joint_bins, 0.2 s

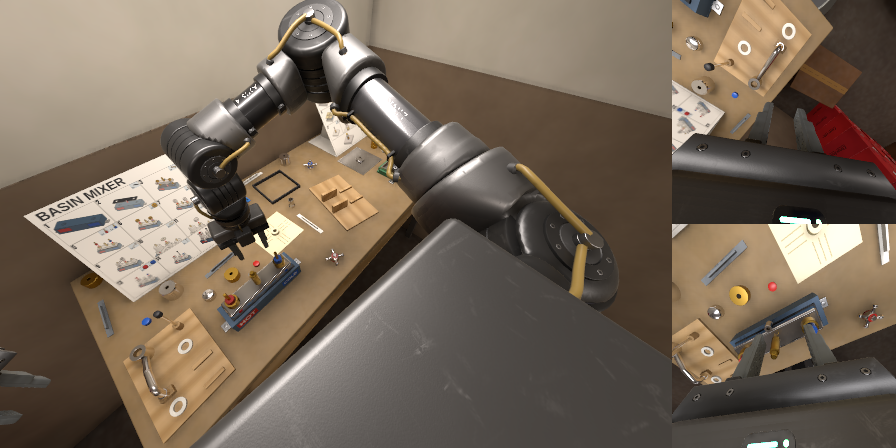R joints 106 10 -114 107 -66 9 13, 471 -80 156, 0 0 -100, -12 -99 0, 54. L joints 124 45 -121 134 -70 13 -150, 401 300 233, 1 0 -100, -57 82 0, 31. Torso joints 755. Base. Camera 107 -48 644, 47 -40 -79, -65 -76 0

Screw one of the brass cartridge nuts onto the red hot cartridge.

129 117 120 113 137 134 65 125 128 128 128 128 128 129 128 71 127 128 128 128
